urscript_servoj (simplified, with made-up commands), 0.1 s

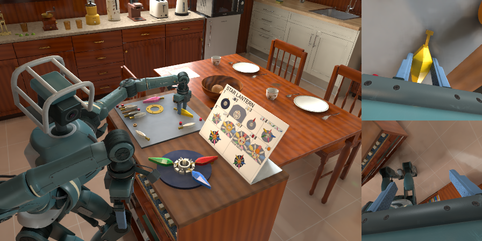R joints 2 133 26 97 -42 105 -157, 330 -349 280, 0 0 -100, 0 -100 0, 110. L joints 98 67 -91 58 -91 97 -48, 480 571 25, -1 0 -100, 63 78 -1, 37. Torso joints 253. Base. Camera 470 -877 911, 0 83 -55, 100 1 2
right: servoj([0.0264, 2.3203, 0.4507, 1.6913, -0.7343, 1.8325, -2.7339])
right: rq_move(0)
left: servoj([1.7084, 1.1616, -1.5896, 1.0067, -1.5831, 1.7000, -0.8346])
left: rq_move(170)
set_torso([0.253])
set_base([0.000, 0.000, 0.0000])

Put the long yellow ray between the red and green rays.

left: servoj([1.7132, 1.1604, -1.5877, 1.0052, -1.5850, 1.7062, -0.8352])
left: rq_move(254)
set_base([0.000, 0.000, -0.0001])
